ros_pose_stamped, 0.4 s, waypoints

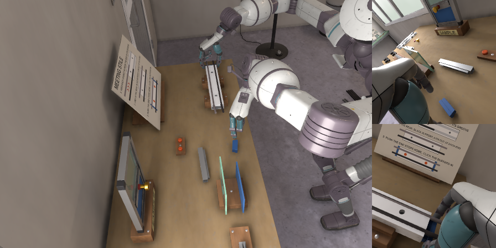R 708 -392 60, 1 22 -98, 100 -1 0, 32, tips 23 21 153, 22 91 155, 9 56 79. L 645 108 104, 1 0 -100, -46 -89 0, 48, tips 21 -11 153, 21 -104 155, 9 -54 93. Base. Camera 810 964 1024, 3 -70 -71, -99 5 -10
right_pose: {position: {x: 0.7082, y: -0.3917, z: 0.0601}, orientation: {x: -0.706, y: -0.700, z: -0.080, w: 0.076}}
right_gripper: {position: 0.0316}
right_thumb: {thumb_x: 0.0226, thumb_y: 0.0214, thumb_z: 0.1532}
right_index: {index_x: 0.0225, index_y: 0.0911, index_z: 0.1546}
right_middle: {middle_x: 0.0088, middle_y: 0.0559, middle_z: 0.0785}
left_pose: {position: {x: 0.6452, y: 0.1081, z: 0.1044}, orientation: {x: -0.972, y: 0.236, z: -0.002, w: 0.001}}
left_gripper: {position: 0.0478}
left_thumb: {thumb_x: 0.0210, thumb_y: -0.0112, thumb_z: 0.1532}
left_index: {index_x: 0.0214, index_y: -0.1043, index_z: 0.1545}
left_middle: {middle_x: 0.0090, middle_y: -0.0545, middle_z: 0.0931}
base: {forward: 0.0000, left: 0.0000, turn_left: 0.000}

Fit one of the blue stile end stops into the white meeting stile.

right_pose: {position: {x: 0.7089, y: -0.3799, z: 0.0603}, orientation: {x: -0.705, y: -0.700, z: -0.080, w: 0.077}}
right_gripper: {position: 0.0167}
right_thumb: {thumb_x: 0.0255, thumb_y: 0.0515, thumb_z: 0.1462}
right_index: {index_x: 0.0268, index_y: 0.0611, index_z: 0.1465}
left_pose: {position: {x: 0.6452, y: 0.1080, z: 0.1043}, orientation: {x: -0.972, y: 0.236, z: -0.002, w: 0.001}}
left_gripper: {position: 0.0479}
left_thumb: {thumb_x: 0.0211, thumb_y: -0.0110, thumb_z: 0.1532}
left_index: {index_x: 0.0214, index_y: -0.1048, index_z: 0.1547}
left_middle: {middle_x: 0.0090, middle_y: -0.0545, middle_z: 0.0932}
base: {forward: 0.0000, left: 0.0001, turn_left: 0.000}
